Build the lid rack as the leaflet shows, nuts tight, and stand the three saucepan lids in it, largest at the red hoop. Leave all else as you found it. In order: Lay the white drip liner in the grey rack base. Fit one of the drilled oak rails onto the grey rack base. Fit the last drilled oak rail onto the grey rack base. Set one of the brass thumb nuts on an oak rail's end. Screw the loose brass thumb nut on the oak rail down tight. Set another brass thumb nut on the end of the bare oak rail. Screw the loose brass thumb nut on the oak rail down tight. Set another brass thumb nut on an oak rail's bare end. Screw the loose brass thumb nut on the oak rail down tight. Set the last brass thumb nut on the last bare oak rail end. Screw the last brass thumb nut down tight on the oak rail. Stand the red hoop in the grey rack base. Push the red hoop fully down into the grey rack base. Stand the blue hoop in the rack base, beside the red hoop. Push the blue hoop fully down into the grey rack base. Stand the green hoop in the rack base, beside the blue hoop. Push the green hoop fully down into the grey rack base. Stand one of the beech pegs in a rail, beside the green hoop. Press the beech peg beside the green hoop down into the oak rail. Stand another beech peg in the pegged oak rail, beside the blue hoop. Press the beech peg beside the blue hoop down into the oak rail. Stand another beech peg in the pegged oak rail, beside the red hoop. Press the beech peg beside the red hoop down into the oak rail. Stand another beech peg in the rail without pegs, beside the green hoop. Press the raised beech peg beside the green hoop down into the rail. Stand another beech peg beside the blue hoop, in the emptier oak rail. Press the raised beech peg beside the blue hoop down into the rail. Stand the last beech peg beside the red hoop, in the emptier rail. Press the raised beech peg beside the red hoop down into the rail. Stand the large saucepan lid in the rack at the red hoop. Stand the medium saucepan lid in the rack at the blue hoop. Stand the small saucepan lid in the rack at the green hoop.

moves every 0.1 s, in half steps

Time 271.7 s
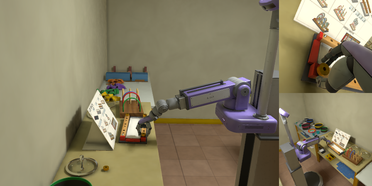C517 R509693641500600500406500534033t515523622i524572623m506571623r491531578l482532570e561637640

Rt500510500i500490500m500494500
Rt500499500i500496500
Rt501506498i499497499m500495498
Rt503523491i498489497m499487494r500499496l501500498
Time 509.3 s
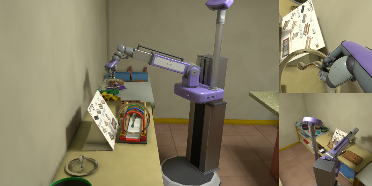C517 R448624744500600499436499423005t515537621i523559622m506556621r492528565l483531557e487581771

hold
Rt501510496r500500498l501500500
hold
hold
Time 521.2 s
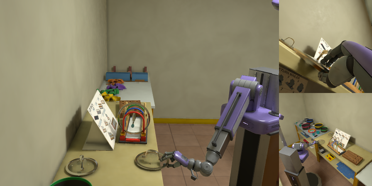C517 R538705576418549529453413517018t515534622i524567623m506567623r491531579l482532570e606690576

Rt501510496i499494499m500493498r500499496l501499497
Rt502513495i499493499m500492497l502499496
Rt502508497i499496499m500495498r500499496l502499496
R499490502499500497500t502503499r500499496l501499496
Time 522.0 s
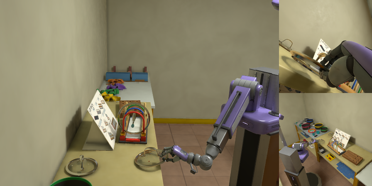C517 R536696577420552529450415517006t515541620i523562622m506561621r492529570l484530561e605681577

R470416513493500481500t501509496i499497499m500497499r500499496l500500498
R459408519487500470500t500509496i499496499m500496499r500499496l500500498
R445410523485500460500t500510496i500495499m500495499
R436418526484500453500t500510496r500500497
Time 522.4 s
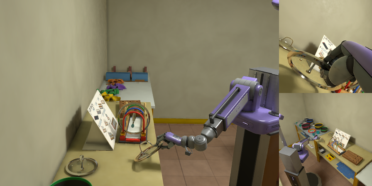C517 R529682580431568525436427523002t515543619i523560622m506559621r492528567l483530559e599658581

R430430528483500451500t500512495i499494498m500496498
R428442527481500450500t501513494i499493498m500494498r500501497l501501499
R425450530481500450500
R421456530481500450500
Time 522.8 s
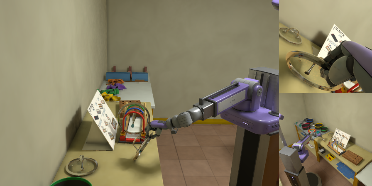C517 R514670585463592514413461531001t515543619i523560622m506559622r492529565l483531557e581634587

R419460529481500450500t500513495r500500497
R428454527482500452500t500513494
R446436526484500458500i499493498
R469418534487506470500i499493498m500493497
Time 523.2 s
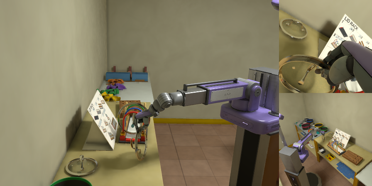C517 R502660590494600503406493534000t513544619i523559622m506559622r492528564l483531556e557615593

R486408551492516483500t502513494
R495408568498526495500
R497410578502530501500m499493497
R497414584504532502500
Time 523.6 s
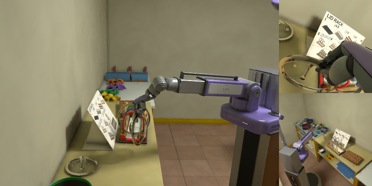C517 R500643603498600501413498550000t514544620i523558622m507559622r492528564l483531556e551598601

R496414586505534504500
R495416588505534504500
R496414586505534504500
R495414588505534502500
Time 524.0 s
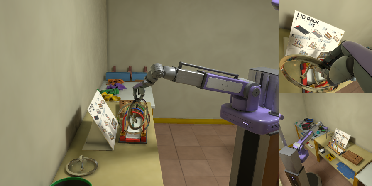C517 R499626620497600504427495568000t514544620i523558622m506559622r492528564l483531556e547585609

R496414586505534504500
R496416586505534504500
R496416586505534504500
R497414584505534502500
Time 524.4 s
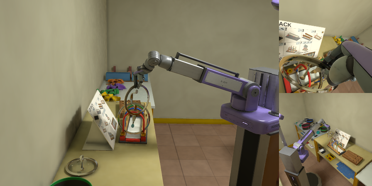C517 R498610637496600507445492583000t513544620i523558622m506559622r492528564l483531556e543572617

R496414586505534502500
R496420591505536502500
R494432596505538504500
R494456605505540502500
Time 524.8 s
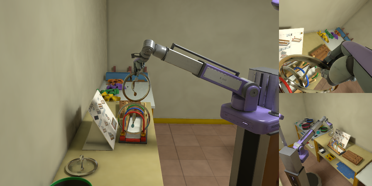C517 R497596655496599511467488594000t514544620i523558622m506558622r492528564l483531556e535560627

R494488609505542502500
R494520605508542501500
R495548594506538501500
R496560577506530501500
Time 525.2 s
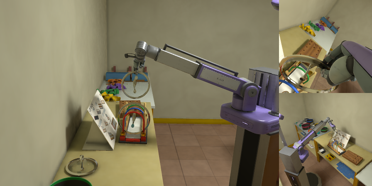C517 R495601675499599515494485599000t514544620i523558622m506558622r492528564l483531556e526563641

R498558563504524500500
R500550544504518500500
R501540527503512499500
R503528512
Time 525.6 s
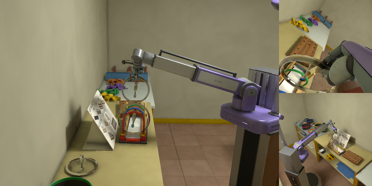C517 R495612684501598517505483598000t513544620i523558622m506558622r492528564l483531556e521573648

R502512505
hold
hold
hold
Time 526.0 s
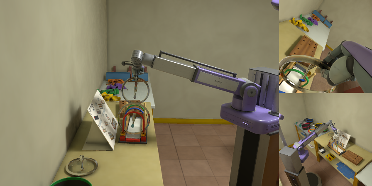C517 R495613684502598517505483598000t513544620i523558622m506559622r492528564l483531556e521575648

hold
hold
R503494499
hold
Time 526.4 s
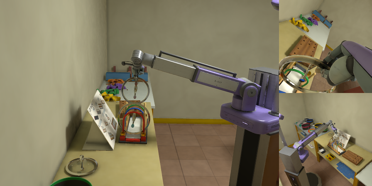C517 R495613684502598517505483598000t513544620i523558622m506559622r492528564l483531556e521575648

R503494499
hold
Rt503514493i499493498
R504496500
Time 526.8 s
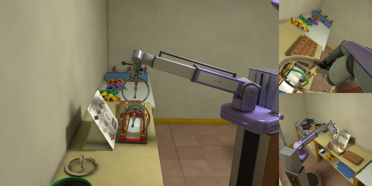C517 R495613684502598517505483598000t513544620i523558622m506559622r492528564l483531556e521575648

R503504497502504501500
R503518493504508502500
R500530491504508502500
R500536491502506501500
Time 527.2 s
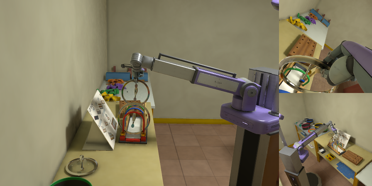C517 R495617682502598519509481598000t513544620i523558622m506559622r492528564l483531556e520578647

R501538492
R503538493
R502538495
R503538497
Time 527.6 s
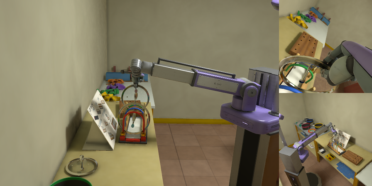C517 R495626681502598519510481598000t513544620i523558622m506559622r492528564l483531556e520586645

R502542501498500499500
R502552505494500499500
R503564508491500500500
R505568509490500502500i499492498m499494498
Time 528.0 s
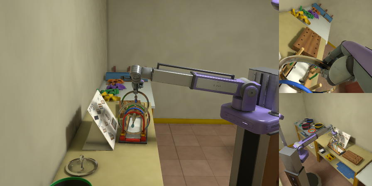C517 R495638682502599515510485598000t513544620i523558622m506559622r492528564l483531556e520594647

R503570508488500501500
R502570510488500501500
R502562510491500500500
R504546506493500501500t504516493i499491497m500493497
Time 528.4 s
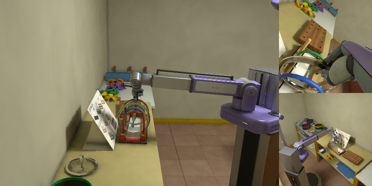C517 R495652683502600508510492599000t513544620i523558622m506559622r492528564l483531556e520605651

R503530503
R503524503
R503514503
hold
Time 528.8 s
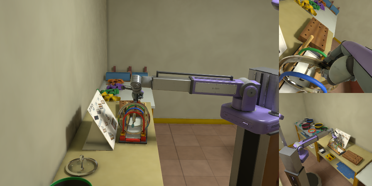C517 R495656684501600507510493599000t514544620i524557622m506558622r492528564l483531556e521609652

R502504501
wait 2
R502502501t502512494i498494498m500495498r500500499
R501500503t501504498i499498499m500498499
R502500505t500499500i500501500m500501500r499500500l499500500
R501498507r499500500l499500500
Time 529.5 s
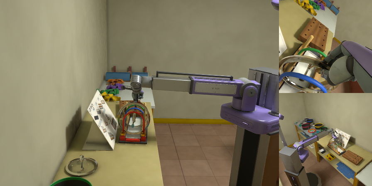C517 R495656684501600507510493599002t514542620i524558622m506559622r492528565l483531556e521609653

Rt500499500i501501500m500501500r500500499l501500500
R501496503m500501500r501500500l501500500
R503492499t500498500i500503500m500503500
R501486498t500497500
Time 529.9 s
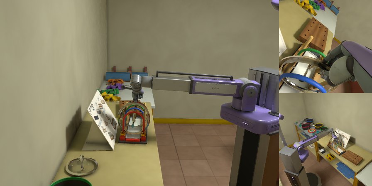C517 R495656685501600507510493599005t514541620i524560622m506562622r493528565l483531556e521609653

R502480495t500498500i500501500m500501500
R501476492t501496500i500501500r499500503l500500503
R501466492i500500501
R502460496
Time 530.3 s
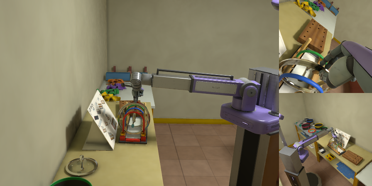C517 R495651684501600507510493599010t514537620i524562622m506562622r492528567l483531558e521605652

R503468499i500498500l500500502
Rt500497501i500499500m500501500r500500503l500500504
Rt500496501i500501500r500502505
Rr500502506l500499506
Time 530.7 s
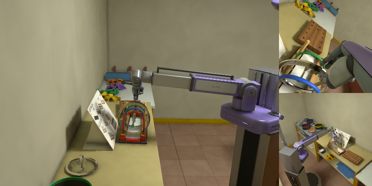C517 R495648683501600507510493599013t514534621i524561623m506563622r492529572l483531562e521602652

Ri500502501r499502505l500500506
Rr499501505l499502507
hold
R500500500t501499501l500501502
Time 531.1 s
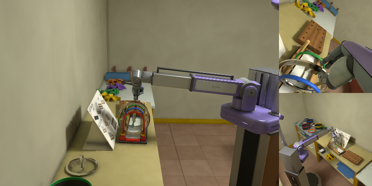C517 R495648683501600507510493599015t514533621i524563623m506563622r491531578l482532569e521602652

Rl500500502
hold
R502498501
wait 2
R496476485500492500500t500497500i500503500m500503501
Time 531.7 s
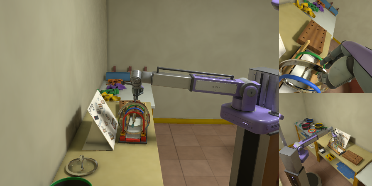C517 R495648683501600507510493599016t515532622i524563623m506563622r491531578l482532570e520602652

R488454464498480499500t500494500i500507500m500507501
R474446427498460499500t500491500i500510500m500510500
R462456395497442501500i500508500m500507500
R456478375497430501500i500504500
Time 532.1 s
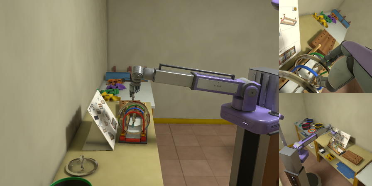C517 R490639670500600506486494599033t515524622i524572624m506572623r491531578l482532570e522595642

R454500369497428501500i500501499
R453522371497428501500
R452538373496428500500
R455548376496430500500
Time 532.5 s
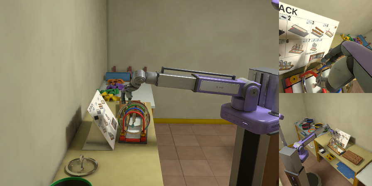C517 R479644642498600504436496577035t515522622i524573623m506573623r491531578l482532570e525597627

R455554376496432500500
R455556376496432498500
R455556376496432498500
R456556379496432498500
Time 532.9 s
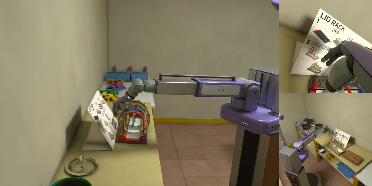C517 R470655617499600502409498540036t515522622i524573623m506573623r491531578l482532570e523605616

R454556378496432500500
R455554381496432500500
R457552386496434500500
R463544406498446499500
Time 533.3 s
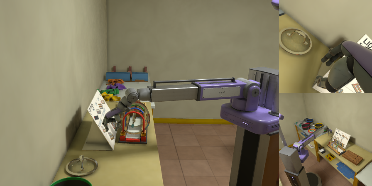C517 R461666594500600500400500496036t515522622i524573623m506573623r491531578l482532570e515614607

R474532431498462499500
R486516463497478501500
R497506488
hold
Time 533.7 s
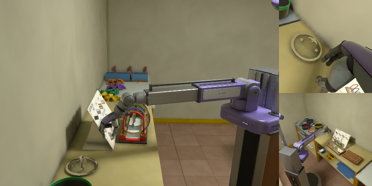C517 R459669587500600500401500483036t515522622i524573623m506573623r491531578l482532570e510618603

hold
B503500500
B512499501
B525498502
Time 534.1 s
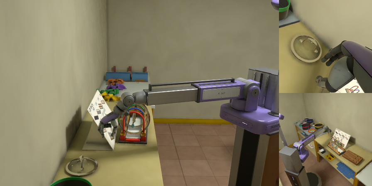C517 R457668585499600499401499483036t515522622i524573623m506573623r491531578l482532570e508618602

B538497502
B547496503
B552496503
B553496504
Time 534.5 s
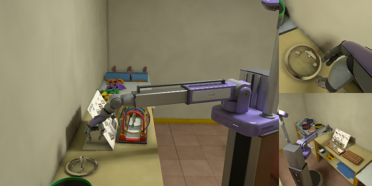C517 R439669575499600499402499482036t515522622i524573623m506573623r491531578l482532570e492618593

B551496503
B544497503
B534498502
B521499501
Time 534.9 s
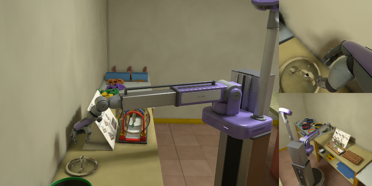C517 R424669566500600500402500481036t515522622i524573623m506573623r491531578l482532570e476618584

hold
hold
hold
hold
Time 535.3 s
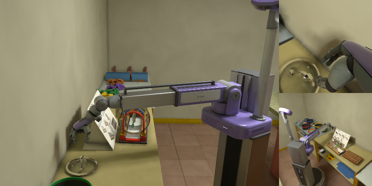C517 R424668566499600499402499482036t515522622i524573623m506573623r491531578l482532570e475618583

hold
hold
hold
R504524500500504500500
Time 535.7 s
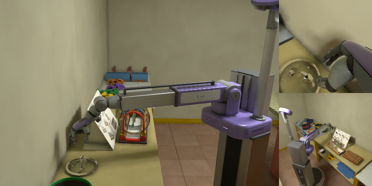C517 R424669565499600499402499482036t515522622i524573623m506573623r491531578l482532570e474618582

R506550496500508500500
R508570493500510500500
R507570494500510500500
R506554496500508500500
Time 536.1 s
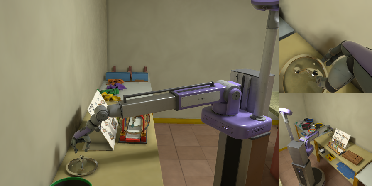C517 R424681564500600500401500487036t515522622i524573623m506573623r491531578l482532570e476629580

R504538500
R502528501
R502528501
R502528501
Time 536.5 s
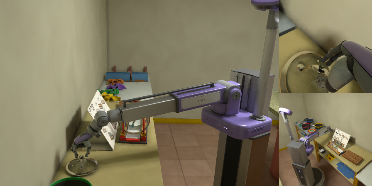C517 R425688564500600500401500489036t515522622i524573623m506573623r491531578l482532570e476635579

R502528501
R502518501
R502506501
hold
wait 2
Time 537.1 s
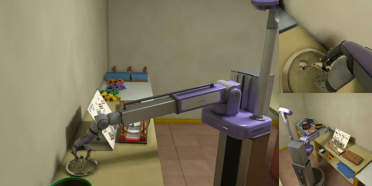C517 R425692564500600500401500489036t515522622i524573623m506573623r491531578l482532570e476639579

R501498503
hold
R501496503
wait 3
Rt500505500i500497500m500496500
Rt500508500i500494500m500493500
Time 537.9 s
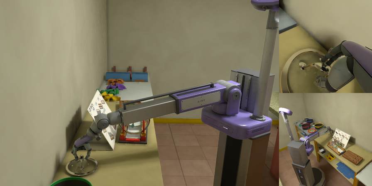C517 R425692564500600500401500489034t515523622i524573623m506572623r491531578l482532570e476639579

Rt500511500i500491500m500490500
Rt500511500i500489500m500489500
Rt500505500i499495500m500494500
Rt500504500i499495500m500495500
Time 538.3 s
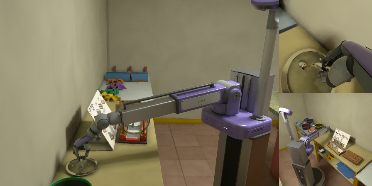C517 R425692564500600500401500489012t515534623i524562623m506561623r491531578l482532570e476639579

Rt500500499i500499500m500499500
Rt501506497i500498499m500496498r500500499l501500500
Rt501511495i499496499m500494497r501499496l501500497
Rt502515494i499493498m500492496l502499496
R506486501500498500500t501513495r500499496
